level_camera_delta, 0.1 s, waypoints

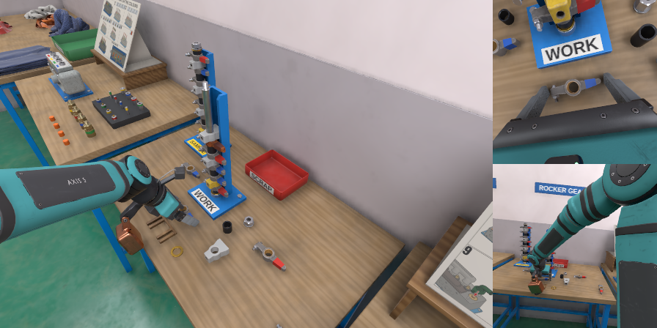R -181 618 515, 38 87 32, 65 0 -76, 104. Base. Camera 633, 0 65 76, 100 0 0

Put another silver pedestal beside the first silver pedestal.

R502444502501500500500
